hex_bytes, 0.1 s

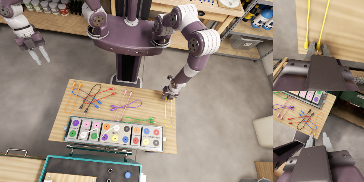R -393 584 410, 22 90 -39, -88 1 -47, 30. L 301 858 355, 0 100 0, -100 0 9, 26. Base. Camera 873, 10 90 42, 99 -11 0

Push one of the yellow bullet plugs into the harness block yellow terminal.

800800800800800800AD1804809805800800800FEC800800800
